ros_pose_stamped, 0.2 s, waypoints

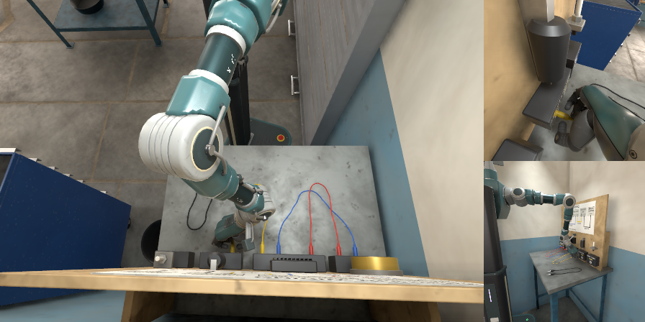R 150 -612 872, 29 -37 -88, -93 -32 -17, 14, tips 17 27 106, 17 67 108, 7 44 73, -10 41 63, -22 40 57. Base. Camera 232 -627 1705, -18 32 -93, 93 36 -5
pose: {position: {x: 0.1500, y: -0.6118, z: 0.8718}, orientation: {x: 0.778, y: -0.580, z: 0.233, w: 0.064}}
gripper: {position: 0.0138}
thumb: {thumb_x: 0.0168, thumb_y: 0.0267, thumb_z: 0.1063}
index: {index_x: 0.0172, index_y: 0.0674, index_z: 0.1081}
middle: {middle_x: 0.0066, middle_y: 0.0436, middle_z: 0.0734}
ring: {ring_x: -0.0099, ring_y: 0.0412, ring_z: 0.0634}
little: {little_x: -0.0218, little_y: 0.0396, little_z: 0.0570}
base: {forward: 0.0000, left: 0.0000, turn_left: 0.000}

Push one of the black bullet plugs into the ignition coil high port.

pose: {position: {x: 0.1474, y: -0.6065, z: 0.8760}, orientation: {x: 0.778, y: -0.580, z: 0.232, w: 0.064}}
gripper: {position: 0.0140}
thumb: {thumb_x: 0.0168, thumb_y: 0.0267, thumb_z: 0.1062}
index: {index_x: 0.0174, index_y: 0.0679, index_z: 0.1082}
middle: {middle_x: 0.0067, middle_y: 0.0436, middle_z: 0.0735}
ring: {ring_x: -0.0098, ring_y: 0.0411, ring_z: 0.0649}
little: {little_x: -0.0208, little_y: 0.0392, little_z: 0.0583}
